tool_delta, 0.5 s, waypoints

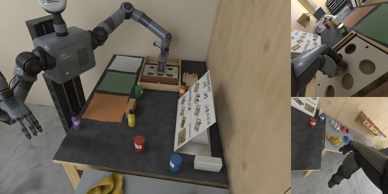R -483 612 545, 0 100 0, 78 0 -62, 96, tips 17 -13 122, 29 106 123, 6 107 125, -18 107 121. L 123 778 1272, -1 100 0, 21 0 98, 8, tips 17 -33 124, 24 -58 125, 6 -57 124, -13 -56 121. Base. Camera 1679, 1 64 77, 100 -1 0

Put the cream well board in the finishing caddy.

R500500500 L501500505500500500492t503472488i499517493m500509496r500504499 B500500500
